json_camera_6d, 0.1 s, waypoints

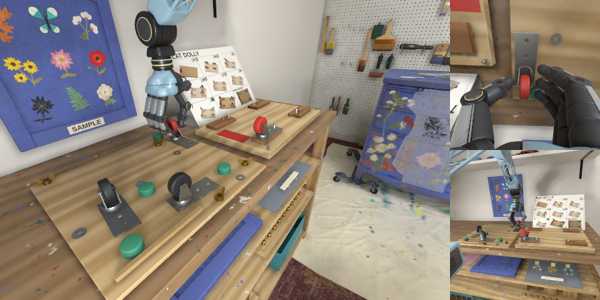R -174 -84 704, 4 87 49, -63 40 -67, 44, tips 0 -35 176, 30 32 178, 0 32 178, -30 33 178. Base. Camera 321, -4 -87 -48
{"arm": {"position": [-0.174, -0.084, 0.704], "rotation": [0.775, 0.283, -0.565, -0.630, 0.399, -0.666], "gripper": 0.044, "thumb": [0.000, -0.035, 0.176], "index": [0.030, 0.032, 0.178], "middle": [0.000, 0.032, 0.178], "ring": [-0.030, 0.033, 0.178]}, "base": [0.000, 0.000, 0.000]}

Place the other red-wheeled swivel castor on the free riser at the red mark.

{"arm": {"position": [-0.174, -0.073, 0.710], "rotation": [0.770, 0.287, -0.569, -0.637, 0.397, -0.661], "gripper": 0.034, "thumb": [0.000, -0.029, 0.176], "index": [0.030, 0.027, 0.178], "middle": [0.000, 0.026, 0.178], "ring": [-0.030, 0.028, 0.178]}, "base": [0.000, 0.000, 0.000]}
